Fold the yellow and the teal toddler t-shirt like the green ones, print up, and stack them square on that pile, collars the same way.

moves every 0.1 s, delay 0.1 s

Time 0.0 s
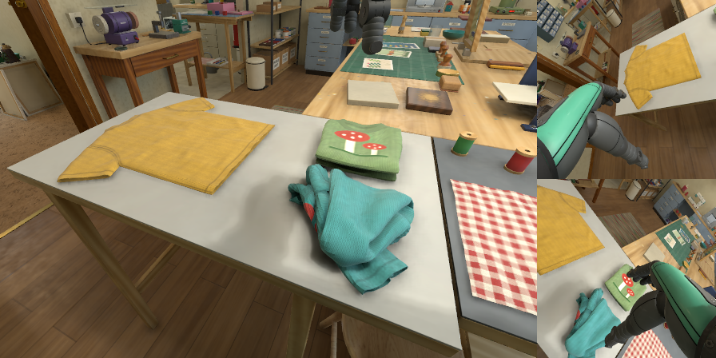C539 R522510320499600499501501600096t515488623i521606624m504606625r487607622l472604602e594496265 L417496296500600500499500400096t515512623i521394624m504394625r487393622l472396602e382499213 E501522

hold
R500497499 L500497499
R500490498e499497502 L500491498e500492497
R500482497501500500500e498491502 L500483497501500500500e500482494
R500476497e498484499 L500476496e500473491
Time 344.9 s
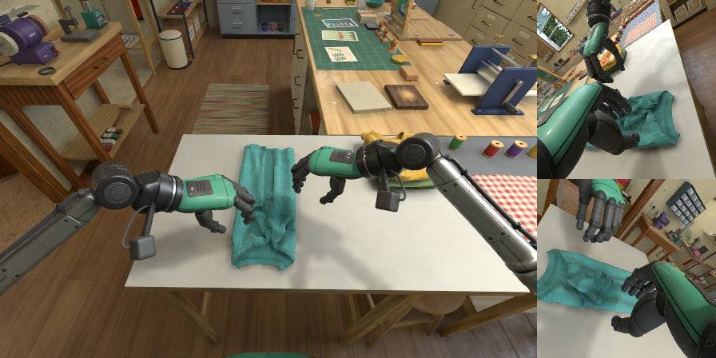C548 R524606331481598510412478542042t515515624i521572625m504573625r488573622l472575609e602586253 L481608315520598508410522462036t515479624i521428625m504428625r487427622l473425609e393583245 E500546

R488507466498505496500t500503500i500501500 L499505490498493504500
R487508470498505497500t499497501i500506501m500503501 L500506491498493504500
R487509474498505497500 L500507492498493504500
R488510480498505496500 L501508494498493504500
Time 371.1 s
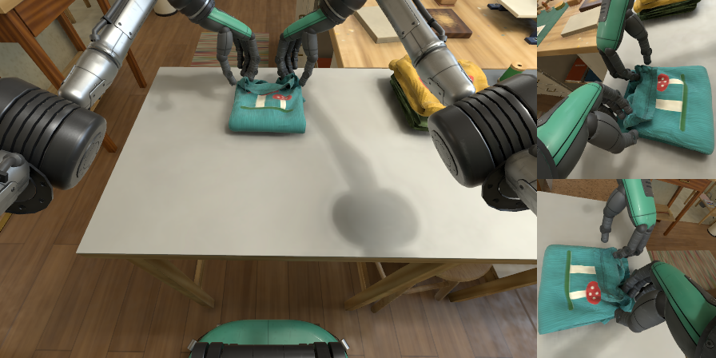C556 R516584373495596471418513556027t515526624i521567625m504568625r488568622l473570609e561549297 L484584373506596471418488443027t515474624i521432625m504433625r487432622l472430609e440550296 E500546

R500500499
hold
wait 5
R501492500502500500500 L500493501502500500500
R501484501504500500500 L499485501504500500500
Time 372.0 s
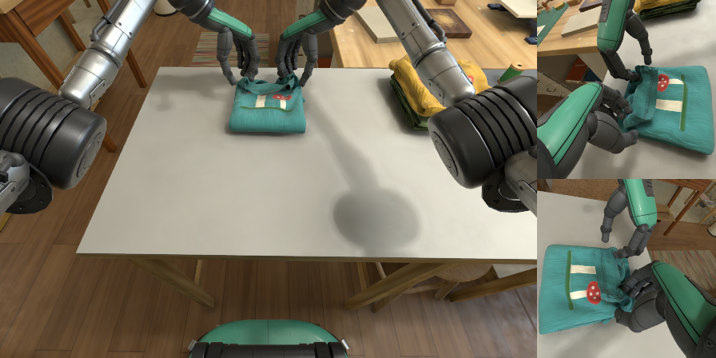C556 R516584373495596471418512556027t515526624i521567625m504568625r488568622l473570609e561550297 L484584373506596471418488443027t515474624i521432625m504433625r487432622l472430609e440550296 E500546

R502477501506500500500 L498477501506500500500
R503474500508500501500 L497474499507500500500
R502479498508498502500 L496477497509500500500
R501487495508496504500 L493484493509499500500
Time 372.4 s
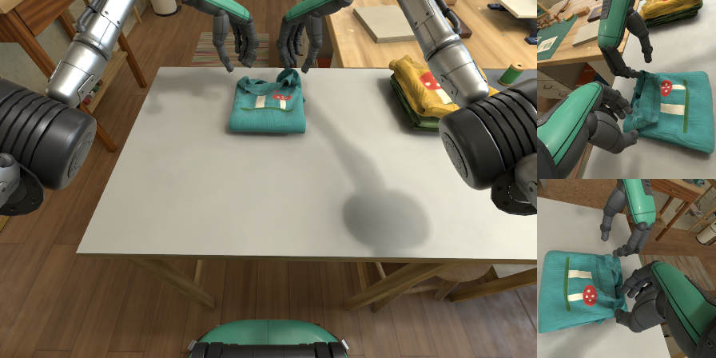C556 R517575374494598480418507556027t515526624i521567625m504568625r488568622l473570609e564550297 L483575374506598480418493443027t515474624i521432625m504433625r487432622l472430609e437550296 E500546

R500494490507493506500 L487490485508498499500
R500496485506492507500 L481492478507498499500
R499497479505492507500 L477494471507499500500
R499497476505492507500 L474495467507499500500e462521476
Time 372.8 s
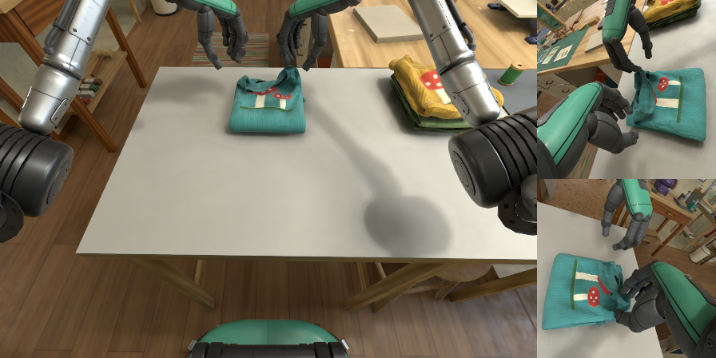C556 R516572370488599489413495549027t515526624i521567625m504568625r488568622l473570609e570556294 L477570368506600492420500440027t515474624i521432625m504433625r487432622l472430609e427558291 E500546

R498498474505491508500 L474496465507498500500
R497499475505491508500 L475497466506498500500
R495501476504491508500 L480499469504499500500
R494502478504490509500e509517487 L483500472502499500500
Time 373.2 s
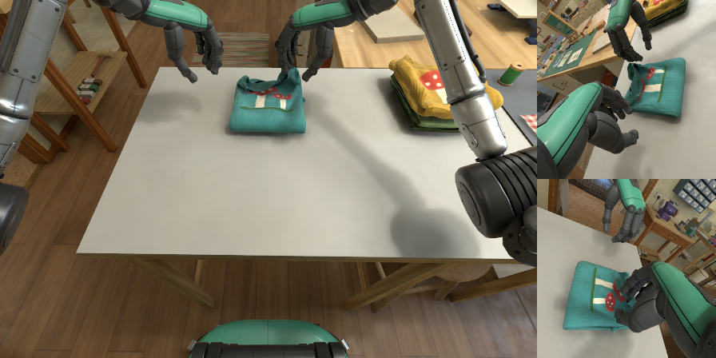C556 R515571360478597495409482537027t515526624i521567625m504568625r488568622l473570609e575565288 L467569355505600503422506438027t515474624i521432625m504433625r487432622l472430609e412566281 E500546

R493505478504490511500 L485501474500499500500
R492507477504490511500 L487502474499499500500
R490509477503491510500 L489502476499499500500
R489509480503491509500 L491502478499498500500
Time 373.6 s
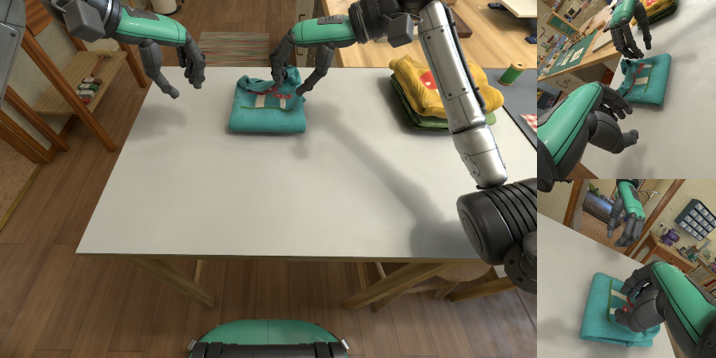C556 R511573350465594497408467522027t515526624i521567625m504568625r488568622l473570609e578573282 L461569344505600505423507437027t515474624i521432625m504433625r487432622l472430609e404570271 E500546

R491508484503493507500 L493502483
R494506488502495505500 L496502487
R497503493
R499501498500499501500 L500500498
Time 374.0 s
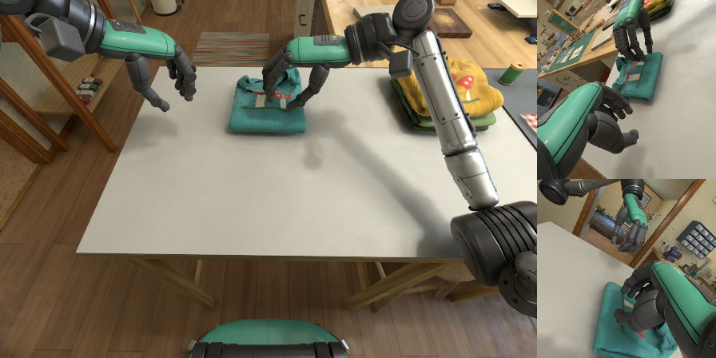C556 R508576344457590497410458513027t515526624i521567625m504568625r488568622l473570609e578579277 L458570338505600504424507436027t515474624i521432625m504433625r487432622l472430609e399571266 E500546

L500500500
hold
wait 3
Rt502501500i500502501
Rt523512499i501516501m500509503r500503500
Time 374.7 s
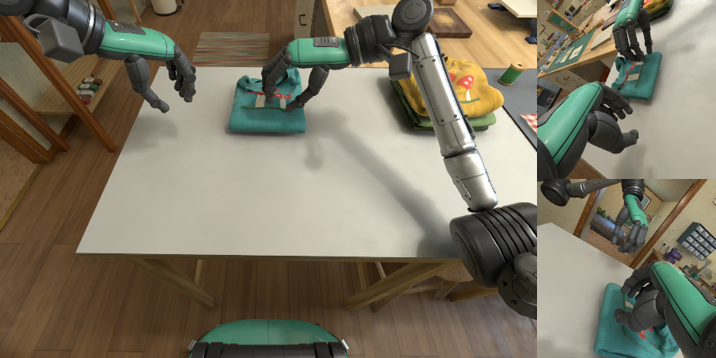C556 R508576344457590496410458513027t515526624i521567625m504568625r488568622l473570609e578579277 L458570338505600504424506436027t515474624i521432625m504433625r487432622l472430609e399571265 E500546

Rt544530488i503545494m499528505r499516502l497508500
Rt549549472i505566478m500559496r497547497l493523497
Rt529559458i504554476m500569481r496561486l489542485
Rt500552459i503533478m501555474r496555478l491540481
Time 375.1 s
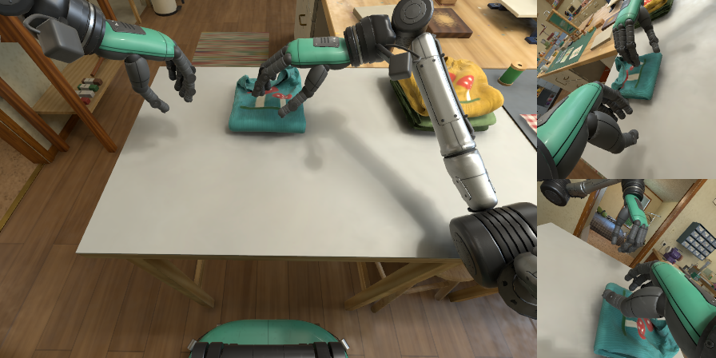C556 R508576344457590496410458513037t557551615i523609621m504596630r487586624l470579609e578579277 L458570338505600504424506436027t515474624i521432625m504433625r487432622l472430609e399571265 E500546

Rt487534473i502512488m501529479r498531481l495527483
Rt488514489i501506494m500512489
Rt493505498i500503496m500505495r499507492l499506494
Ri500503496l499504495e505497500
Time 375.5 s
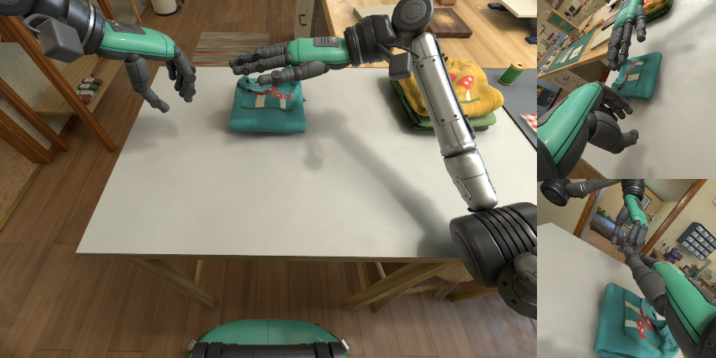C556 R508576344457590496410458513029t559603574i527641600m504652604r483640603l461619590e578579277 L458570338505600504424506436027t515474624i521432625m504433625r487432622l472430609e399571265 E500546

Rt498501500e517489502
R499499500m500499500e527481503
Rt501500500e530476504
Rt500500499m500499500e529474504
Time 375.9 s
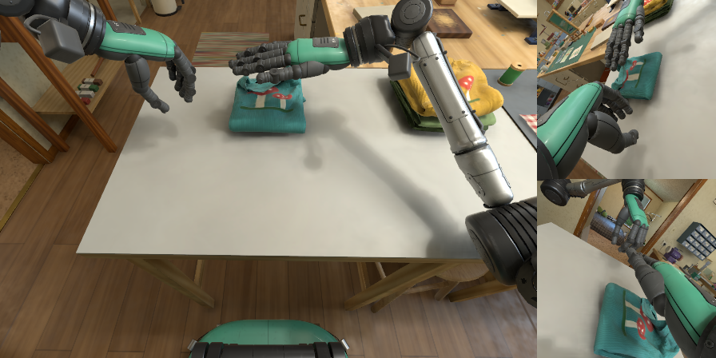C556 R507576344457590496410458513027t555604574i526641600m504651605r482645597l460623585e583576278 L458570338505600504424506436027t515474624i521432625m504433625r487432622l472430609e399571265 E500546

R500500499t499500500m500504495e526473503
Rt499500500e523473503
Re519472503
Re517472504
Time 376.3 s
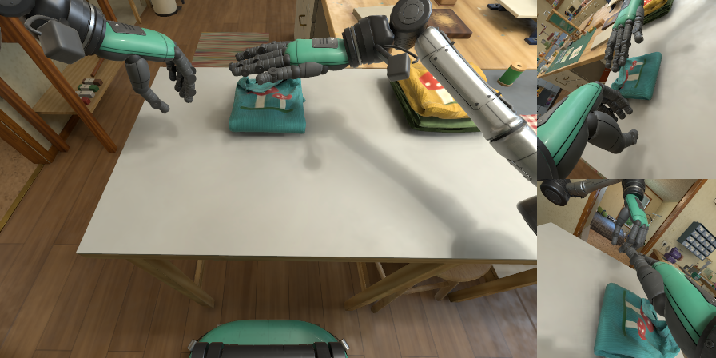C556 R507576344457590496410458513027t556604574i526641600m504649607r482645597l460623585e594565279 L458570338505600504424506436027t515474624i521432625m504433625r487432622l472430609e399571265 E500546

Re514471504
R501501500t501500500e511475503
Rt500501500e506485502
hold
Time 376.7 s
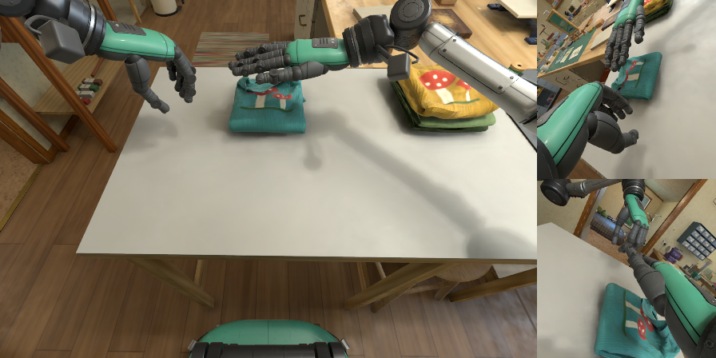C556 R508576345457590497410457513027t556604574i526641600m504650606r482645597l460623585e600553281 L458570338505600504424506436027t515474624i521432625m504433625r487432622l472430609e399571265 E500546

hold
hold
hold
R498503499
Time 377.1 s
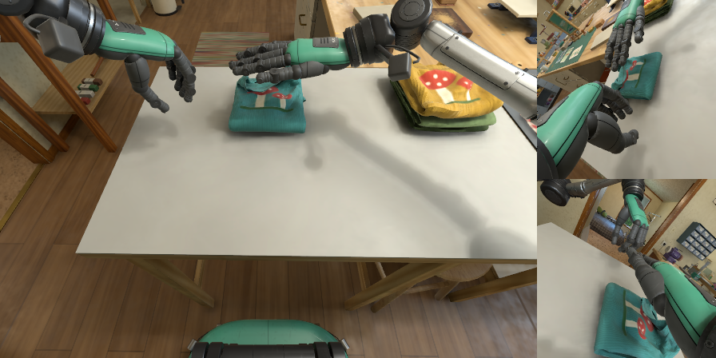C556 R508576344457590496411457513027t556604574i526641600m504650606r482645597l460623585e601552281 L458570338505600504424506436027t515474624i521432625m504433625r487432622l472430609e399571265 E500546

R497507498500499501500
R496512498
R495515498500500502500
R495519497500500502500
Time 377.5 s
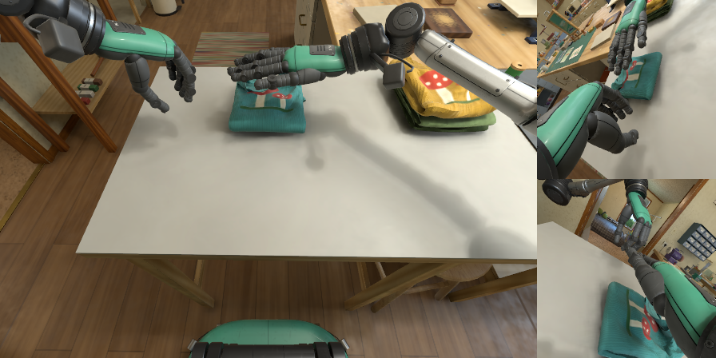C556 R506580344456590496411456512027t556604574i526641600m504650606r482645597l460623585e600554281 L458570338505600504424506436027t515474624i521432625m504433625r487432622l472430609e399571265 E500546

R495521497500500503500
R496522498501499503500
R497522498501499503500
R498522499
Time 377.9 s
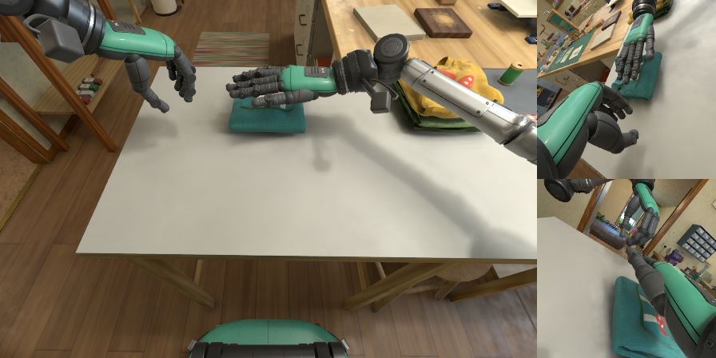C556 R504588343452588496413453511027t556604574i526641600m504650606r482645597l460623585e599559279 L458570338505600504424506436027t515474624i521432625m504433625r487432622l472430609e399571265 E500546

R499522500500500501500e497508498
R499520500500500501500m500499500e496506499
R500518501m500503496
R500514501m500504495
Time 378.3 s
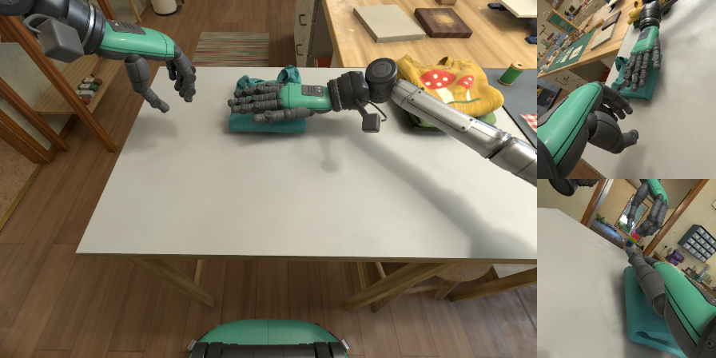C556 R504597343451587496413451511026t556604574i526641600m504648608r482645597l460623585e597563278 L458570338505600504424506436027t515474624i521432625m504433625r487432622l472430609e399572265 E500546

R500511501
hold
hold
hold
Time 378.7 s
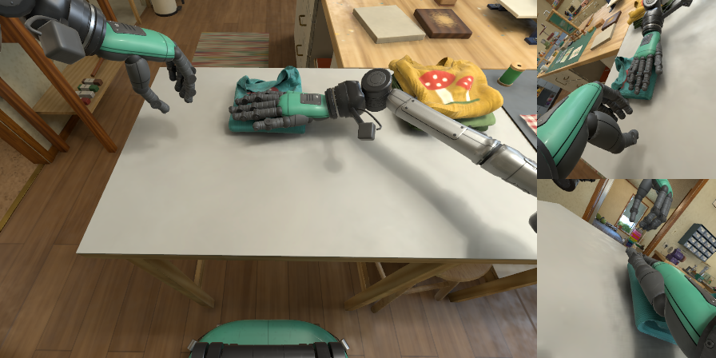C556 R504601343450587496414451511027t556604574i526641600m504650606r482645597l460623585e596565278 L458570338505600504424506436027t515474624i521432625m504433625r487432622l472430609e399572265 E500546

Rm500499500
Rm500503496
R501500502
R501500504
R500500507
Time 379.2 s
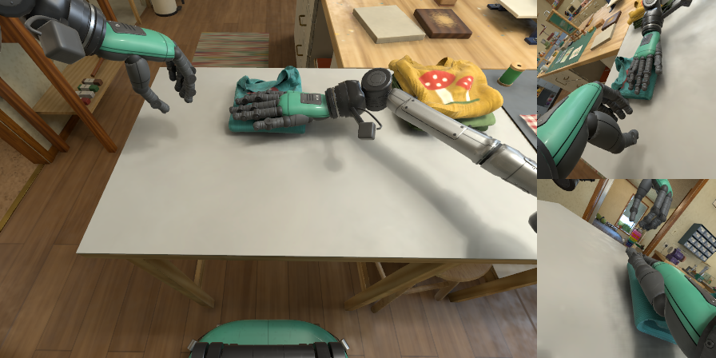C556 R504601344451587496413451511026t556604574i526641600m504650607r482645597l460623585e596565278 L458570338505600504424506436027t515474624i521432625m504433625r487432622l472430609e399571265 E500546

R499500509
R499500512
R500500513
R500501513
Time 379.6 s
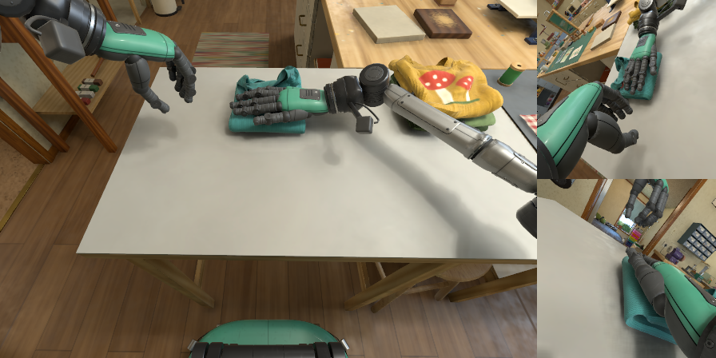C556 R504601348450587496414451511027t556604574i526641600m504650606r482645597l460623585e593565280 L458570338505600504424506436027t515474624i521432625m504433625r487432622l472430609e399571265 E500546

R500501513
R500501513
R500500514
R500501514
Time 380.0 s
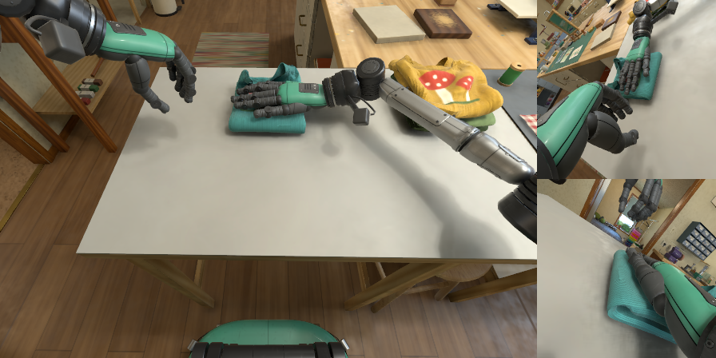C556 R504602353450587496414451511027t556604574i526641600m504650606r482645597l460623585e588565283 L458570338505600504424506436027t515474624i521432625m504433625r487432622l472430609e399571265 E500546

R499501513500501500500m500499500
R500502513m500503496
R500501513m500504495
R500501513
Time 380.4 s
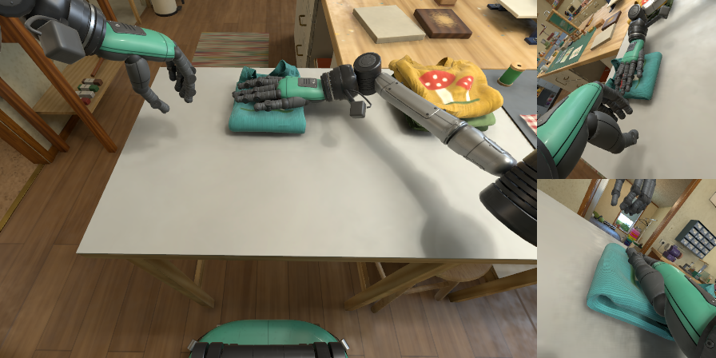C556 R504603359450587496414451512026t556604574i526641600m504648608r482645597l460623585e583564286 L458570338505600504424506436027t515474624i521432625m504433625r487432622l472430609e399571265 E500546

R500502513500501499500
R500502513
R500501513501501500500
R500502513502502500500m500499500
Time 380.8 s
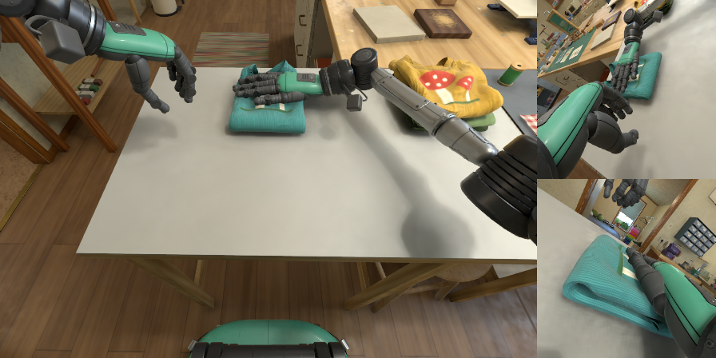C556 R504603364451587497414451513027t556604574i526641600m504650606r482645597l460623585e577563289 L458570338505600504424506436027t515474624i521432625m504433625r487432622l472430609e399571265 E500546

R500503512503502500500m500503496
R500502511503502500500
R500502510503502500500
R500502508
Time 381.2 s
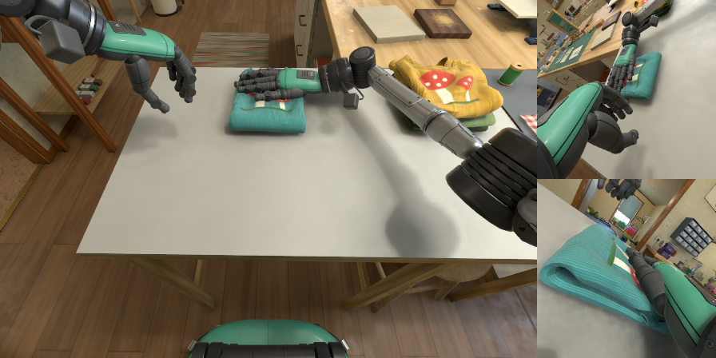C556 R504604370450587501414451513026t556604574i526641600m504650607r482645597l460623585e573562291 L458570338505600504424506436027t515474624i521432625m504433625r487432622l472430609e399571265 E500546

R500501506502501499500
R500500503
Rm500499500
Rm500503496
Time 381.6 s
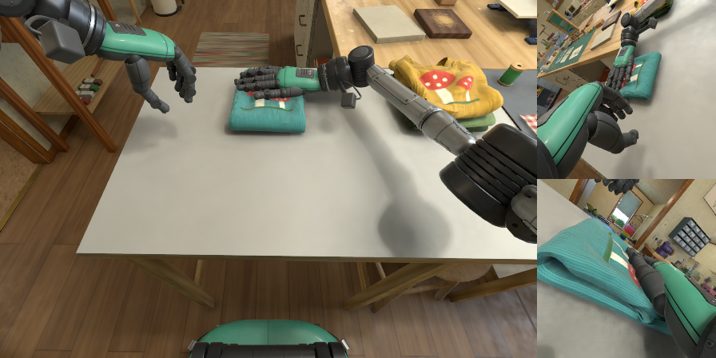C556 R504605372451587504414451513027t556604574i526641600m504650606r482645597l460623585e570561292 L458570338505600504424506436027t515474624i521432625m504433625r487432622l472430609e399571265 E500546

R500500500m500504495
hold
hold
hold
Rt500499501
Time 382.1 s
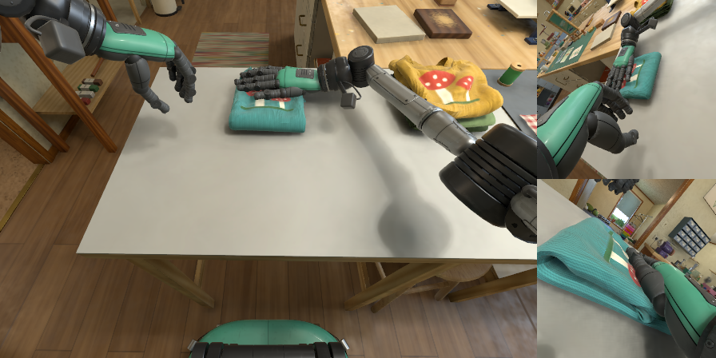C556 R504605372451587504414451513027t556604574i526641600m504650606r482645597l460623585e570561292 L458570338505600504424506436027t515474624i521432625m504433625r487432622l472430609e399571265 E500546

Rm500499500
Rm500503496
hold
hold
hold
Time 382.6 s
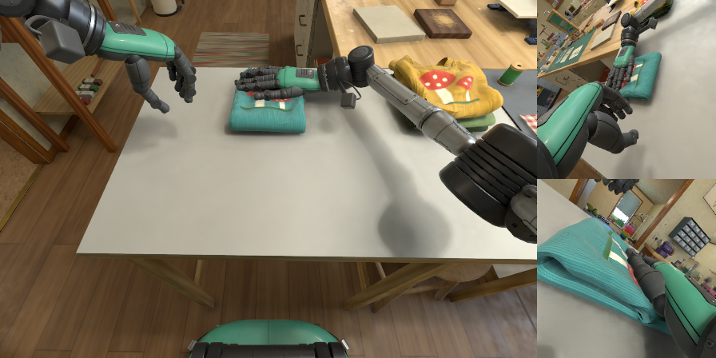C556 R504605372451587504414451513027t555603575i526641600m504649607r482645597l460623585e570561292 L458570338505600504424506436027t515474624i521432625m504433625r487432622l472430609e399571265 E500546

R499500501t500501499
R498500503
R497500505501500500500
R497500506502500500500m500499500
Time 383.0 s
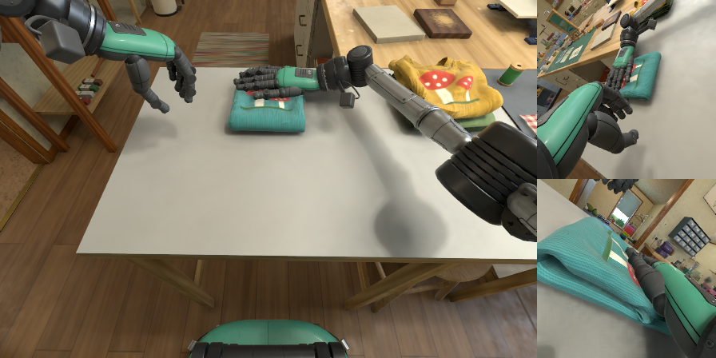C556 R503605373451587504414451513027t556604574i526642600m504650606r482645597l460623585e569561292 L458570338505600504424506436027t515474624i521432625m504433625r487432622l472430609e399571265 E500546

R497500506502500500500m500503496
R497501506502500500500
R497503504502500500500
R498505502502500500500
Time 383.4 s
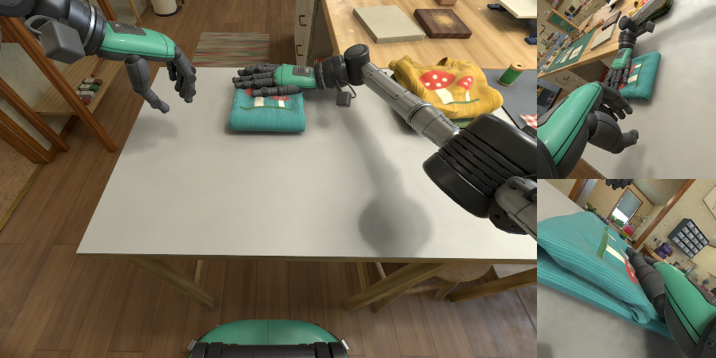C556 R502605375451587506414450512026t556604574i526642600m504650607r482645597l460623585e564559294 L458570338505600504424506436027t515474624i521432625m504433625r487432622l472430609e399571265 E500546

R499505501502500500500
R500505501
hold
hold
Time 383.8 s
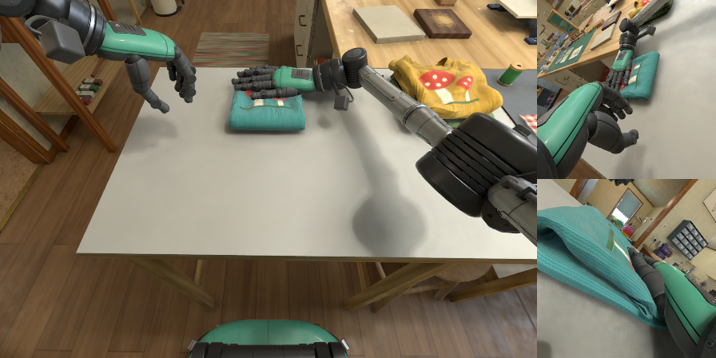C556 R502607376451587508414450511027t556604574i526642600m504650606r482645597l460623585e562559294 L458570338505600504424506436027t515474624i521432625m504433625r487432622l472430609e399571265 E500546

Rt500499501
hold
Rt499499501
hold
hold
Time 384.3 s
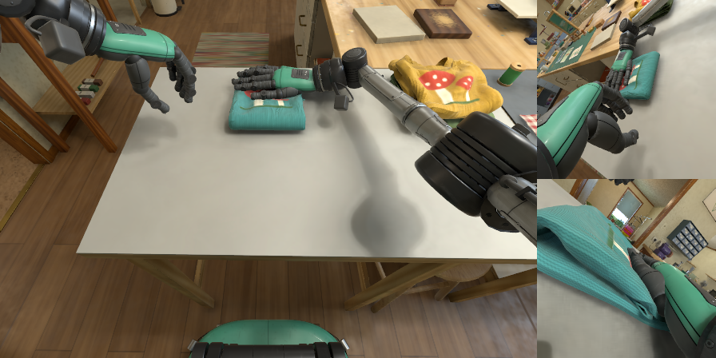C556 R502607376451587508414450511027t554604575i526642599m504650606r482645597l460623585e562559294 L458570338505600504424506436027t515474624i521432625m504433625r487432622l472430609e399571265 E500546

R500500499t501500500
R501495499t501500500m500504495
R501489499
R502480499499500500500t501500500m500499500e517496500
R503474497m500499500e522494499
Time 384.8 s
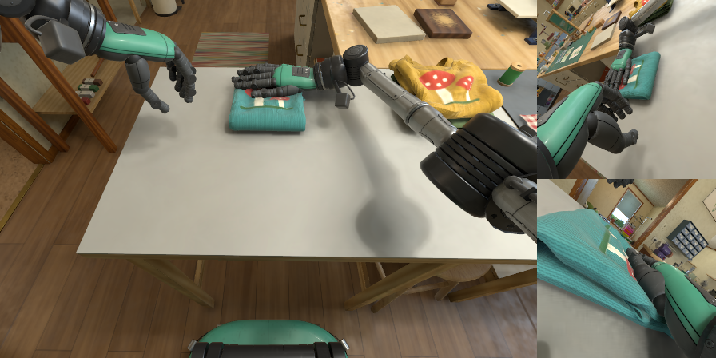C556 R502605376451587508414450511028t555604575i526642599m504651605r482645597l460623585e564559294 L458570338505600504424506436027t515474624i521432625m504433625r487432622l472430609e399571265 E500546

R506472492499502499500e532496495
R508472487499504497500m500506493e539497490
R511474479499504496500e545497486
R513476474499504496500m500506493e546495484
